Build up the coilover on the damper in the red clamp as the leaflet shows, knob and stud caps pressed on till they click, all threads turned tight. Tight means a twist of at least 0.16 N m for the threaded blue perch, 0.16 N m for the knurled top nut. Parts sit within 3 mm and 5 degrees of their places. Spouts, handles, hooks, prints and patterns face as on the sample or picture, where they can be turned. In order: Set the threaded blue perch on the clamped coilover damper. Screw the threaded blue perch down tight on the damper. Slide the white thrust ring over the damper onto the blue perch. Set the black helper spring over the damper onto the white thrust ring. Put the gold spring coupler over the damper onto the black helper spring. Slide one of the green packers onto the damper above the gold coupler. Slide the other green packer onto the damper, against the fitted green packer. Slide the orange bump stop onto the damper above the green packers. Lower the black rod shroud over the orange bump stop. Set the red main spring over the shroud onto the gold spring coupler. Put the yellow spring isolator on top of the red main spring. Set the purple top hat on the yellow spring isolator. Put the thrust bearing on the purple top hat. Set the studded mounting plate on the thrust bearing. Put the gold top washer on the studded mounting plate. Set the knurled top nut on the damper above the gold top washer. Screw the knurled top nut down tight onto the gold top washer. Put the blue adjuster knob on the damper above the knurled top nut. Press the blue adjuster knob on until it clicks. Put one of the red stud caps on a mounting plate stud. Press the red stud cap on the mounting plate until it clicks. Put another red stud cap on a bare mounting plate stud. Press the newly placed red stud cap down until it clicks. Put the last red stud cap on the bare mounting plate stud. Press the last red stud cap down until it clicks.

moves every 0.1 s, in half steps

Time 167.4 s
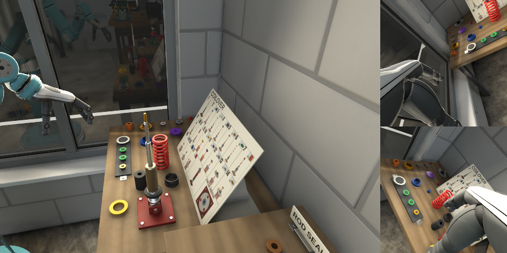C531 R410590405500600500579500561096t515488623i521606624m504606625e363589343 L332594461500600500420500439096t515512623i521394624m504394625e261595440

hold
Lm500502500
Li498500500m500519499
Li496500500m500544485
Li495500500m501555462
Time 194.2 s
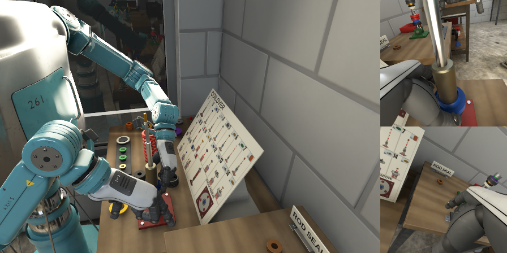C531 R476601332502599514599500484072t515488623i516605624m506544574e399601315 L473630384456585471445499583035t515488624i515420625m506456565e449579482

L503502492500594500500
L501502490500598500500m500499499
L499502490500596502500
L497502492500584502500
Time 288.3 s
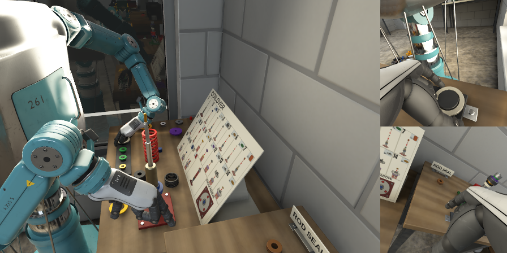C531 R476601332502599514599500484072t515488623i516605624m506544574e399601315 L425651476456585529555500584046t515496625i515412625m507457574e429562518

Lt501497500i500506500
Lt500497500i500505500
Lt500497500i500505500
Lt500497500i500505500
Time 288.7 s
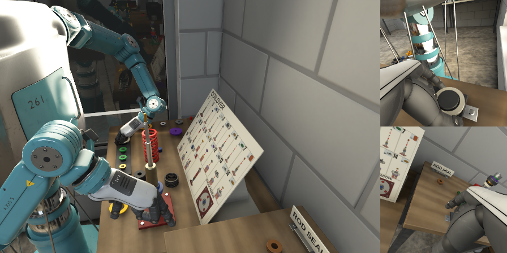C531 R476601332502599514599500484072t515488623i516605624m506544574e399601315 L425651476456585529555500584039t515492625i515419625m507457574e429562518

Lt500497500i500505500
Lt500501500i499500500
Lt500498500i500503500m500500499
Lt501493499i501508499m500500497
Lt501488499i502513498
Lt501488499m500500497
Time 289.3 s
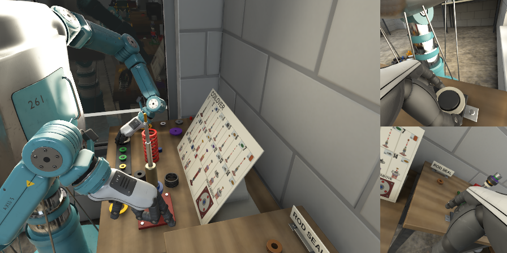C531 R476601332502599514599500484072t515488623i516605624m506544574e399601315 L425651476456585529555500584031t516486624i516424625m507457572e429562518

Lt500487499i501515498m500500497
Lt500489499i501514498m500500497
Lt500489499m500500497
Li501514498m500500497
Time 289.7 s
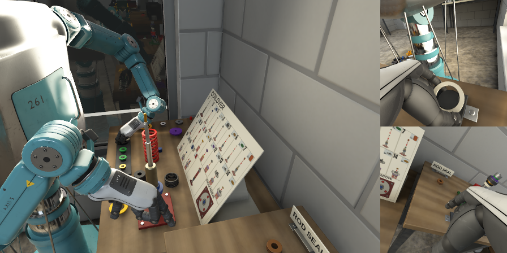C531 R476601332502599514599500484072t515488623i516605624m506544574e399601315 L425651476456585529555500584029t515485624i515425625m507457568e429562518

Lm500500497
Lm500500497
Lt500493500i501509499m500500499
Lt500499500i500501500m500500501
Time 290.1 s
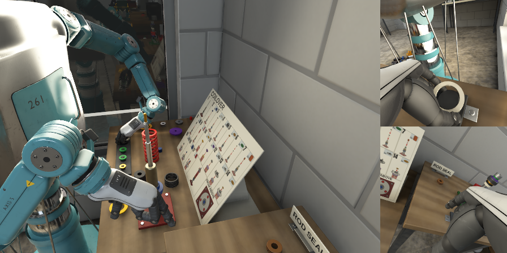C531 R476601332502599514599500484072t515488623i516605624m506544574e399601315 L425651476456585529555500584030t515485624i515425625m507457565e429562518

Lt500501500i500499500m500500502
Lt500502500i500499500
Lt500502500i500499500
Lt500503500i500498500
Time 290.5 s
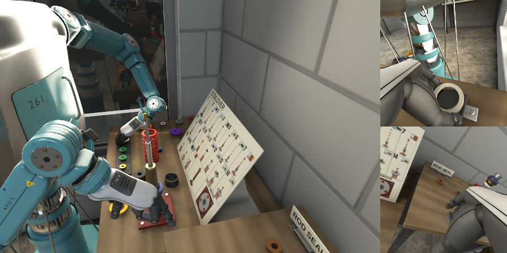C531 R476601332502599514599500484072t515488623i516605624m506544574e399601315 L425651476456585529555500584033t515487624i515422625m507457567e429562518

Lt500508500i500491500m500500502
Lt499514500i500487500m500500505
L500500500t499514499m500500506
Lt500505500i500495500
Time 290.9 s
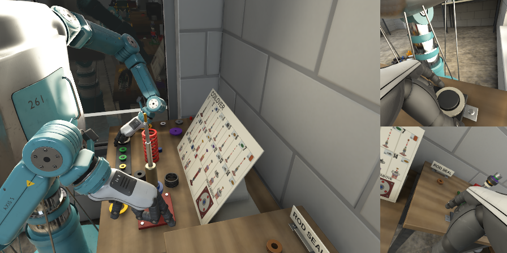C531 R476601332502599514599500484072t515488623i516605624m506544574e399601315 L425651476456585529555500584053t515501624i515410626m507457572e429562518

L502494498t500498500i500499500
L508482495m500500501
L513472492t500497500
L515468492
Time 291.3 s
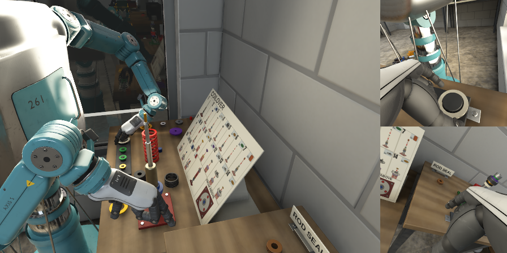C531 R476601332502599514599500484072t515488623i516605624m506544574e399601315 L427647475456585529555500584049t515497624i515409626m507457574e430561518

L519466490m500500501
L527464487e516486498
L531464486
L529470487
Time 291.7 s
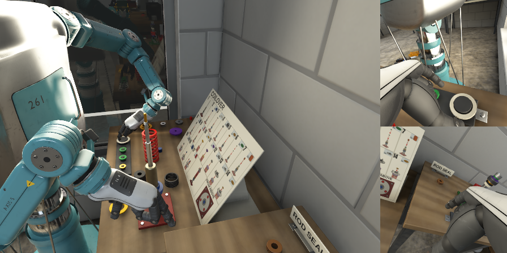C531 R476601332502599514599500484072t515488623i516605624m506544574e399602315 L433639472456585529555500584049t515497624i515409626m507457574e432558519

L521478490
L511490495
hold
hold
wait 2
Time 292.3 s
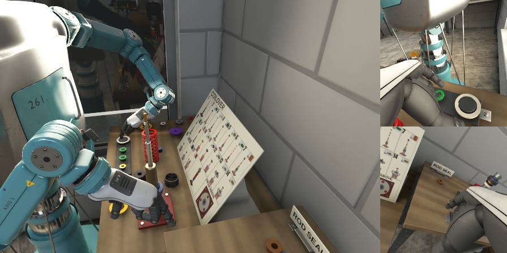C531 R476601332502599514599500484072t515488623i516605624m506544574e399602315 L435637471456585529555500584049t515497624i515409626m507457574e433557518

L485514508
L471528513
L468536518
L472536515
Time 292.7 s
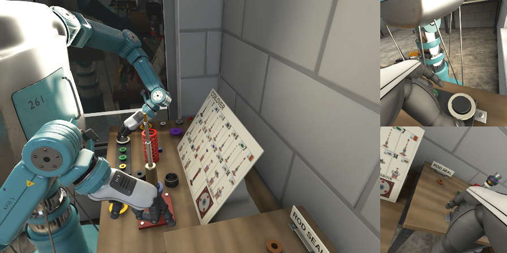C531 R476601332502599514599500484072t515488623i516605624m506544574e399602315 L430642473456585529555500584049t515497624i515409626m507457574e431558519

L477534513
L483530510
L487528508
L489526507
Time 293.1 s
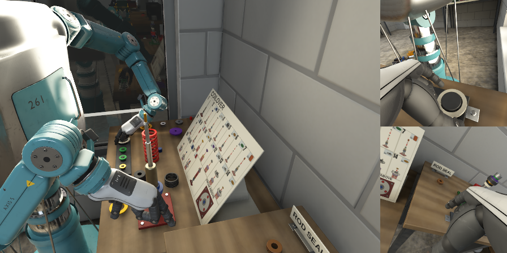C531 R476601332502599514599500484072t515488623i516605624m506544574e399602315 L426649476456585529555500584049t515497624i515409626m507457574e430561518

L492516505
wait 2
Lt500497500i500502500
Lt500495500i500504500
Li500504500
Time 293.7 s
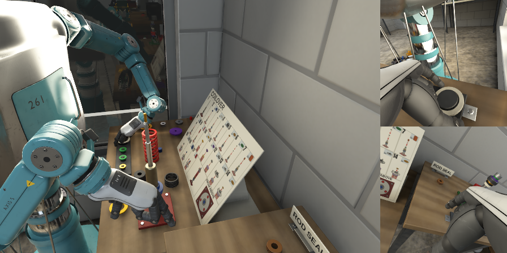C531 R476601332502599514599500484072t515488623i516605624m506544574e399602315 L425651476456585529555500584047t515495624i515410626m507457574e429562518

Lt500496500i500504500
Lt500496500i500504500
Lt500496500i500504500
Lt500496500i500504500
Lt500496500i500504500
Li500505500
Lt500501500i500501500
Lt500496500i500505500m500500499
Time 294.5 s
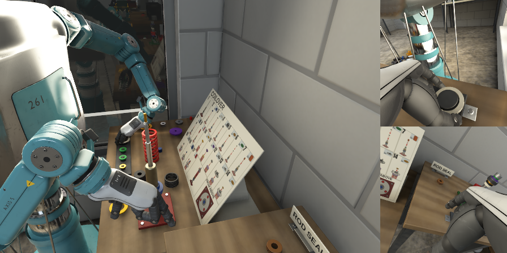C531 R476601332502599514599500484072t515488623i516605624m506544574e399602315 L425651476456585529555500584036t515488624i515419626m507457574e430562518

Lt500491499i501509499m500500497
Lt501487499i502513499
Lm500500497
Lt501487498i501514498m500500497
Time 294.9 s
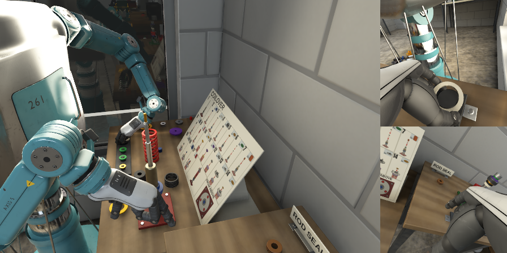C531 R476601332502599514599500484072t515488623i516605624m506544574e399602315 L425651476456585529555500584029t515483624i516423626m507457571e430562518

L500500500m500500497
Li501515497m500500497
Lm500500497
Li501514498m500500497
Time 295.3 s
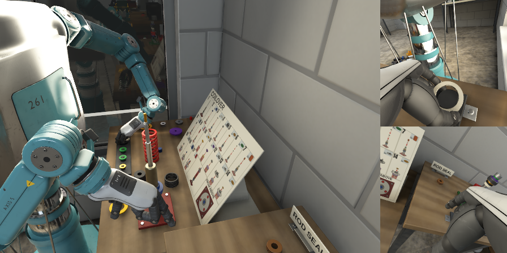C531 R476601332502599514599500484072t515488623i516605624m506544574e399602315 L425651476456585529555500584028t515483624i515423625m507457567e430562518

hold
Lm500500497
hold
hold
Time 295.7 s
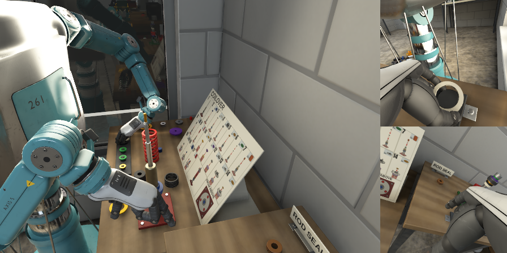C531 R476601332502599514599500484072t515488623i516605624m506544574e399602315 L425651476456585529555500584029t515483624i515423625m507456564e430562518

Lm500499499
hold
hold
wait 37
Lt500488499
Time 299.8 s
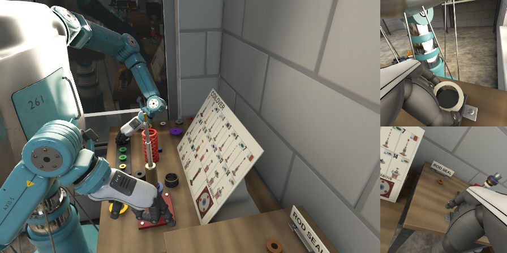C531 R476601332502599514599500484072t515488623i516605624m506544574e399602315 L425651476456585529555500584029t515483624i515423625m507456563e430562518

hold
Lt500493499i501508499
Lt500499500i500501500
Lt500501500i500499500
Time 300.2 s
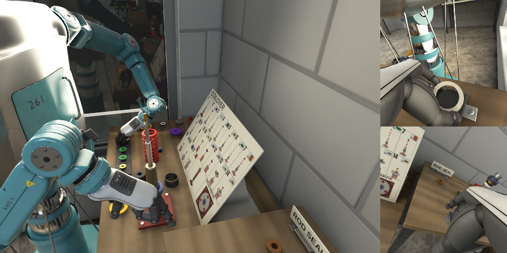C531 R476601332502599514599500484072t515488623i516605624m506544574e399602315 L425651476456585529555500584030t515484624i515423625m507456563e430562518

Lt500502500i500498500
Lt500502500i500498500
Lt500503500i500498500
Lt500508500i500493500m500501504
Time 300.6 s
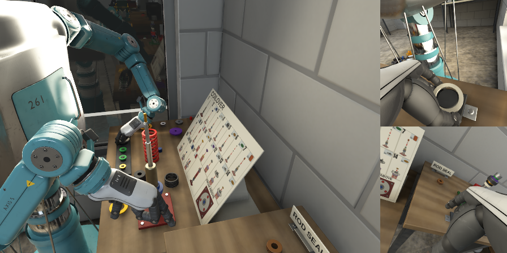C531 R476601332502599514599500484072t515488623i516605624m506544574e399602315 L425651476456585529555500584033t515486624i515420625m507456563e430562518

Lt500511500i500492500m500501507
Lt500508500m500501507
Lt500503500m500500506
Lm500500504
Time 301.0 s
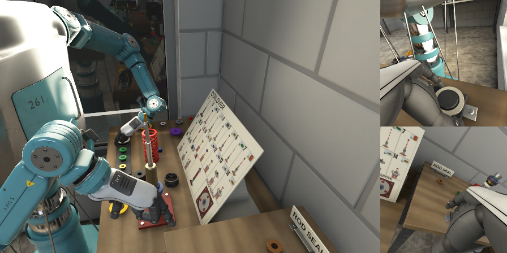C531 R476601332502599514599500484072t515488623i516605624m506544574e399602315 L425651476456585529555500584046t515495625i515412626m507457570e430562518

Lm500500503
hold
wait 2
L500496500
hold
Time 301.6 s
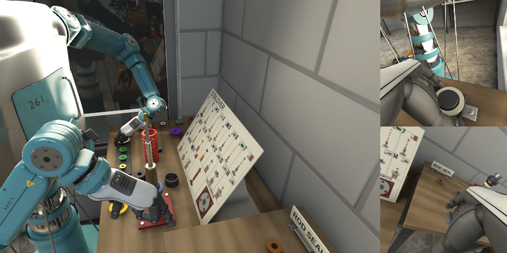C531 R476601332502599514599500484072t515488623i516605624m506544574e399602315 L425650476456585529555500584046t515495625i515412625m507457574e430562518

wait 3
Lt500496500i500504500
hold
Lt500496500i500505500
Lt500496500i500505500
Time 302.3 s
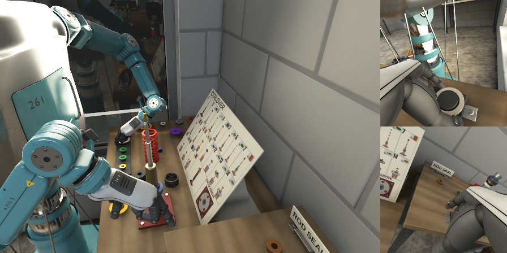C531 R476601332502599514599500484072t515488623i516605624m506544574e399602315 L425650476456585529555500584039t515491625i515418625m507457574e429561518

Li500505500
Lt500497500i500505500
Lt500497500i500499500
Lt500496500i500499500
Lt500500499i500502500
Lt500496500i500509500m500500499
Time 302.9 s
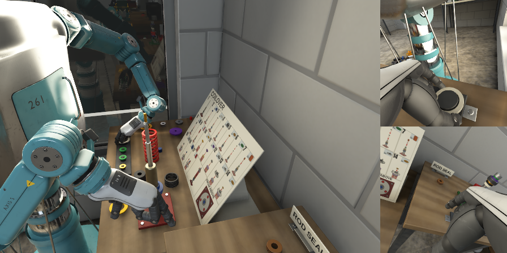C531 R476601332502599514599500484072t515488623i516605624m506544574e399602315 L425650476456585529555500584035t515488624i515419626m507457574e429561518

Lt501491499i501514498m500500497
Lt501488499i502514498
L502500500m500500497
Lt500486498i501514498m500500497
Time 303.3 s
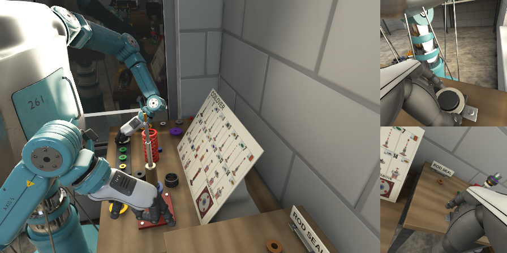C531 R476601332502599514599500484072t515488623i516605624m506544574e399602315 L425650476456585529555500584033t515487624i516421625m507457570e429562518

Lm500500497
Lm500500497
hold
L500496500t501487499m500500497
